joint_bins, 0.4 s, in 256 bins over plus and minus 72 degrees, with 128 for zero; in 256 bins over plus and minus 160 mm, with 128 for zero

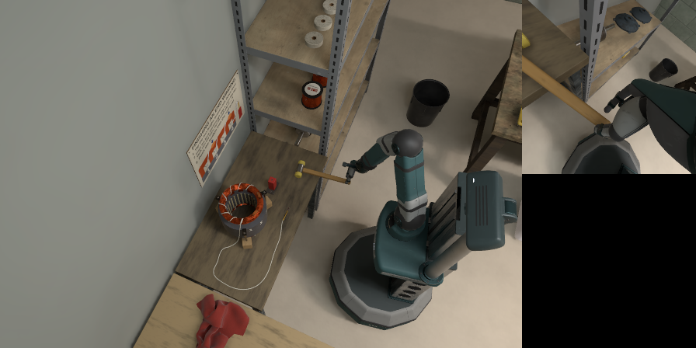R joints 50 20 144 -2 44, 305 -241 773, 22 39 -89, 4 -92 -40, 17, tips 16 23 124, 17 67 125, 7 44 65. Torso joints 542. Base. Camera 376 693 2517, 17 -44 -88, -97 -25 -6

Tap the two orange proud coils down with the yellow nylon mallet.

128 128 128 128 128 73 128 128 128 128 128 128 127 128 132 128 128 128 128
